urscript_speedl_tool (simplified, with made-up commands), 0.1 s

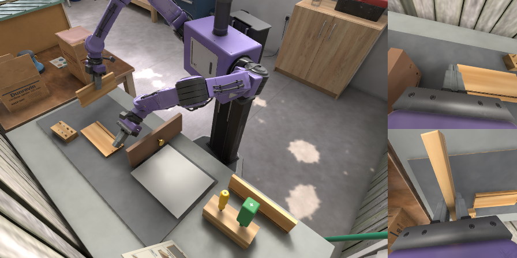R -466 731 946, -15 97 -21, 81 -1 -59, 19. L -302 785 616, -55 59 -59, -73 -1 68, 0. Base. Camera 1624, 3 74 67, 100 -4 0

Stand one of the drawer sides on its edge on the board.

right: speedl(in_tool([-0.006, -0.085, 0.000, 0.17, 0.00, 0.66]), a=5)
right: rq_move(255)
left: speedl(in_tool([0.000, 0.000, 0.000, 0.00, 0.00, 0.00]), a=5)
left: rq_move(243)
set_base([0.000, 0.000, 0.00])
